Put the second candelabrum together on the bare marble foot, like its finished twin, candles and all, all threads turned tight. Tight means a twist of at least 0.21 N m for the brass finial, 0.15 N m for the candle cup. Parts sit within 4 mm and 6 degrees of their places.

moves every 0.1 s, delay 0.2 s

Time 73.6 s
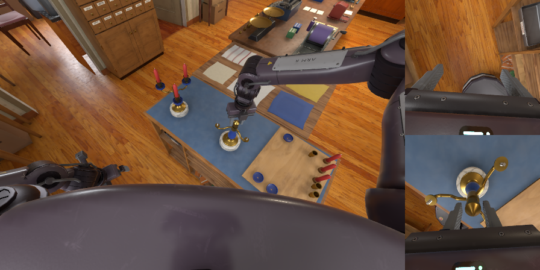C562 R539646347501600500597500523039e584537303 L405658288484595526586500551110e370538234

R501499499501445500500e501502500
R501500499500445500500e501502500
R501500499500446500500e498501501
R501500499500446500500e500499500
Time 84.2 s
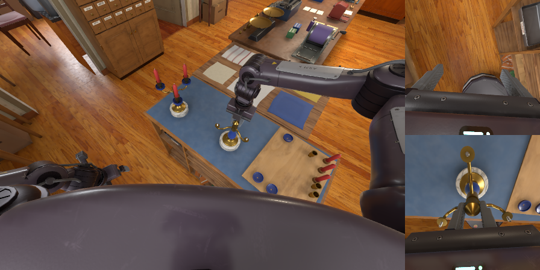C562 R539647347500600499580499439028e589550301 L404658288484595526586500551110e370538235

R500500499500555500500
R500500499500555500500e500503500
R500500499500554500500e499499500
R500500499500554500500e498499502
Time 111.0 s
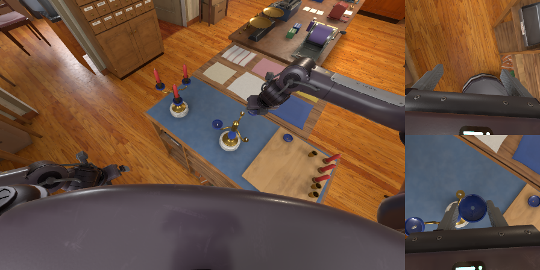C562 R557634360501592540600500498053e611557284 L404658288484595526586501551110e370538235

R497517502500499500500
R501511499
R502505499
R501501499
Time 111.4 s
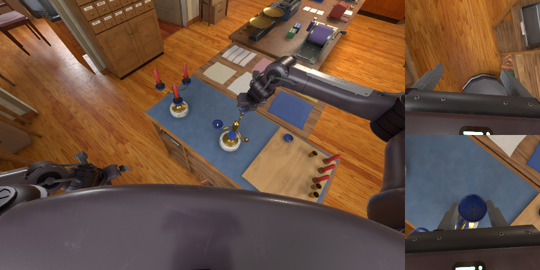C562 R550641367499593538600499504053e604560291 L405658288484595526586500551110e370538234

hold
hold
R501500498
R501502498500500501500
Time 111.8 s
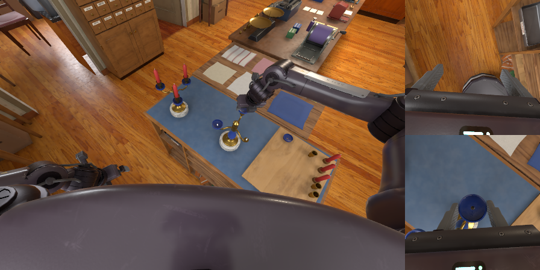C562 R550643367499593538600499504053e604561291 L404658288484595526586500551110e370538235

R502504498
R502505499
R501505499
R500505499
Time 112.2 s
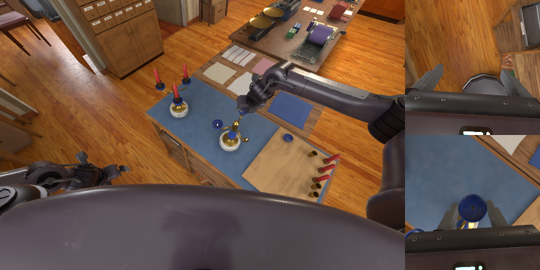C562 R551644367498593538600500504053e604561290 L404658288484595526586500551110e370538235

R500505499
R501505499
R501505498
R501505498
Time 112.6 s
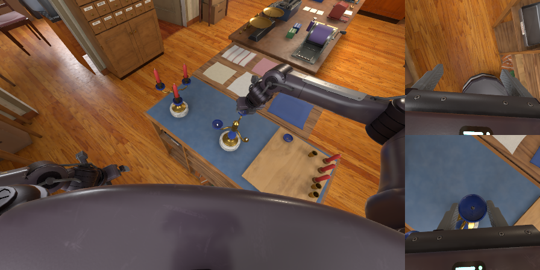C562 R550646367498593538600500504053e603562290 L404658288484595526586500551110e370538235

R501503499500500500516
hold
hold
hold
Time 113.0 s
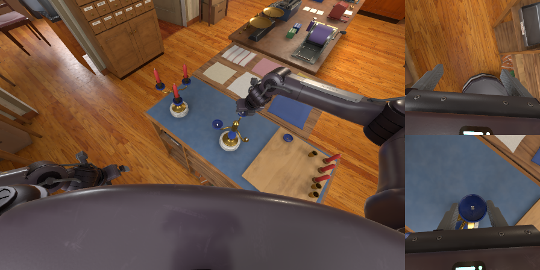C562 R551649367499593538600500504053e603563290 L404658288484595526586500551110e370538235

hold
hold
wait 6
R502488494501500500503
R506477489
